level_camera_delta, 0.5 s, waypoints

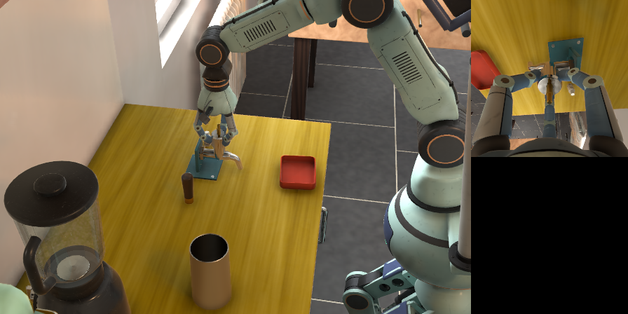R -54 899 1199, 1 100 0, -67 1 74, 31, tips 0 -23 146, 20 13 146, -20 12 146. Base. Camera 1906, -1 63 78, 100 1 0

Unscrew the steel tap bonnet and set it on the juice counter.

R499498499499382500485t500534480i462477469m539477468 B500500500
